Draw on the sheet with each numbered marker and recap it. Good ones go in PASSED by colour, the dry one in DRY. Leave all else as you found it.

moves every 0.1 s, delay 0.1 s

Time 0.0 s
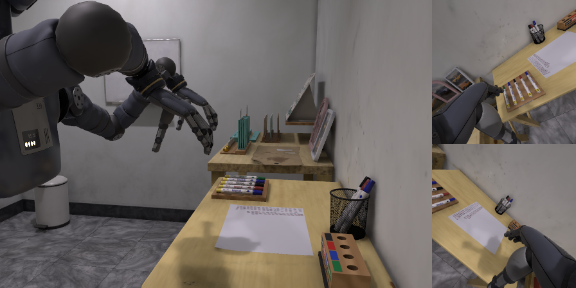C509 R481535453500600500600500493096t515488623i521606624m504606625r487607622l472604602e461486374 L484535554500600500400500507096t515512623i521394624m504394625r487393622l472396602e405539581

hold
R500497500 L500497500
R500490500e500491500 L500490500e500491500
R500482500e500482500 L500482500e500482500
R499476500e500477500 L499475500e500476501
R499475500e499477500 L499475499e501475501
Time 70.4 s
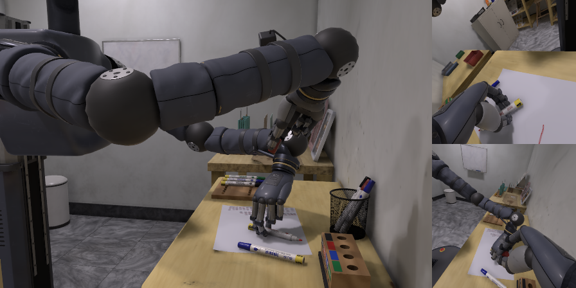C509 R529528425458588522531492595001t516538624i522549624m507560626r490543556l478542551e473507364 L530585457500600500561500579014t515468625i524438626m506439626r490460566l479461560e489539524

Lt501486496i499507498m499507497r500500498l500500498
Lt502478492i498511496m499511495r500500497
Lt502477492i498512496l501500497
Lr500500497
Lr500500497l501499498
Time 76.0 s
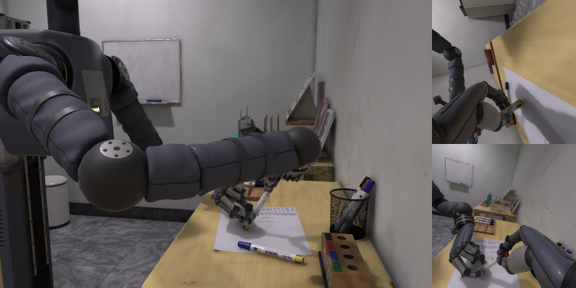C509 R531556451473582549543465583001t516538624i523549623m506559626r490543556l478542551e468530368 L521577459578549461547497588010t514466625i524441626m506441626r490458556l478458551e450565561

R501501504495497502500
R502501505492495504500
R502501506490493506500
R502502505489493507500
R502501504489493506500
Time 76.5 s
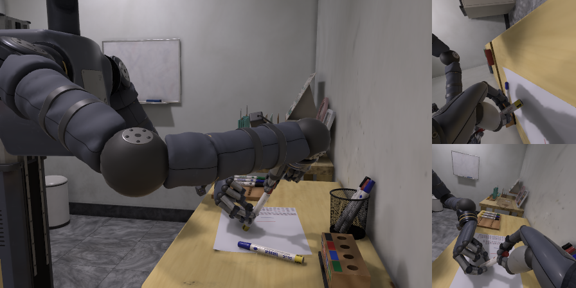C509 R531557453463586536537478590001t516538624i523549623m506559626r490543556l478542551e473526373 L521577459578549461546497589010t514466625i524441626m506441626r490458556l478458551e450565561

R501500503490494505500
hold
R500500500498499501500
hold
R500500500
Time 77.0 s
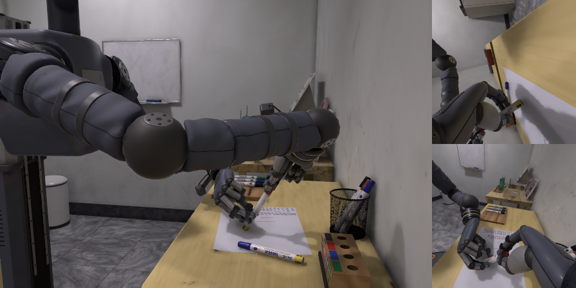C509 R531558453455586523532491594001t516538624i523549623m506559626r490543556l478542551e479522379 L521577459578549461547497588010t514466625i524441626m506441626r490458556l478458551e450565561

hold
hold
R499502501
R497504502t499513496i500499500
R497506502
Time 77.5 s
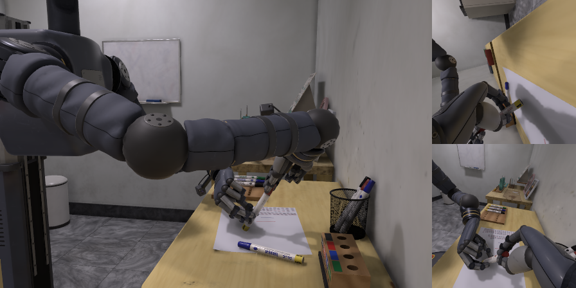C509 R531558453456586524532491594001t516538624i523549623m506559625r490543556l478542551e479522379 L521577459578549461547497588010t514466625i524441626m506441626r490458556l478458551e450565561

R497507502t499515494i500499499m499487494
R497508502t499518493i500499499
Rt500519492i499498499m499486493
R496508501t499518493i499497499
R495509502
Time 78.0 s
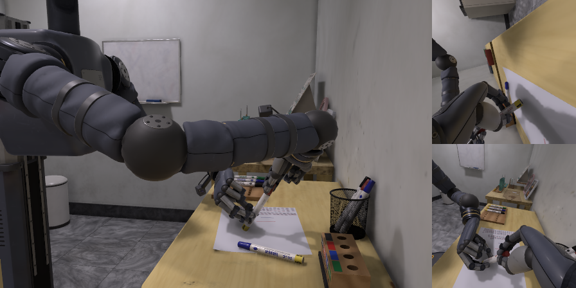C509 R531559454456587524532490594000t516538624i523548623m505559625r490543556l478542551e479522379 L521577460578549461546497589010t515467625i524441626m506441626r490458556l478458551e450565561

Rm500486494
R496509502e499501499
hold
hold
R497506500
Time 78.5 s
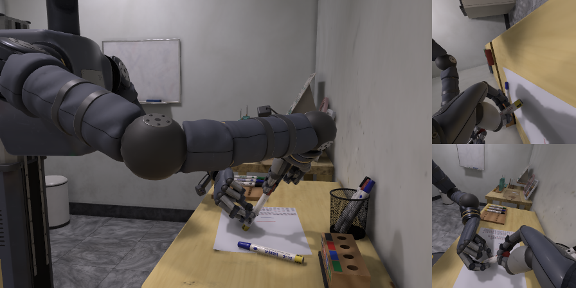C509 R531559454456587524532490594000t516538624i522548623m505559624r490543556l478542551e479522379 L521577460578549461546497589010t515467625i524441626m506441626r490458556l478458551e450565561

R499503499
R501499498
R502496498
R503495498
R503495498t497512496i499500500m501489495
Lt504477492r500499500
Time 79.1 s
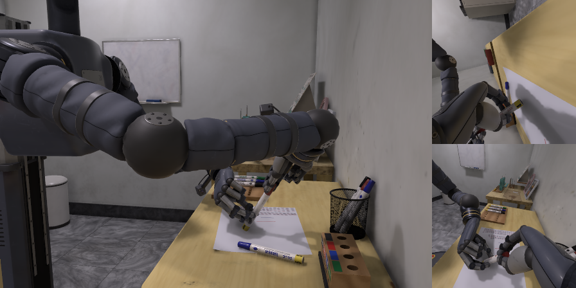C509 R531558453455586523532491594000t516538624i523548623m505559625r490543556l478542551e480521379 L521577459578549461547498588010t514467625i524441626m506441626r490458556l478458551e450565561

Rt497515494i500499499m500488494
Rt498518494i500497499m499487494
Rt498520492m499486493
Lt505474490i498512496m499512494
Ri499497498 Lt505471488i498513495m499513493
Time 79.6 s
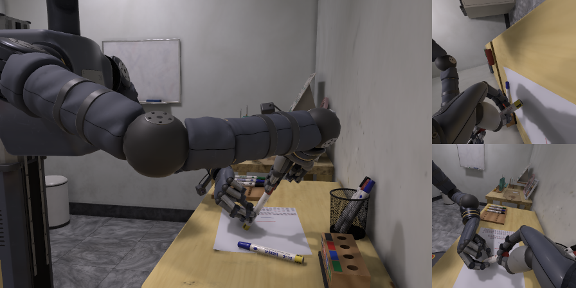C509 R532557453455586524532491594001t516538624i523548623m506559625r490543556l478542551e480521379 L521577459578549461546498589010t514467625i524441626m506441626r490457556l478458551e450565560

Lm500514493
Li497514495
hold
hold
R500499500t497514495i500499500m499488495
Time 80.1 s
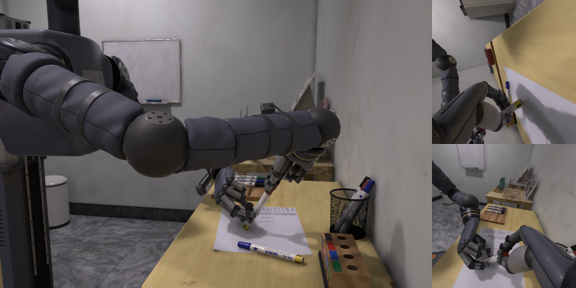C509 R532557453455586524532491594000t516538624i522548623m506559625r490543556l478542551e480521379 L522577459578549461546498589010t515466625i524441626m508441626r490457556l478458551e451565560

R499500501t497511496i500501500m500490495
Rt497509497i500501501m500491496
Rt497507497i500502501m500492496
R501498499t498507498m500493497
R503495498t498506498i501502501l500500501
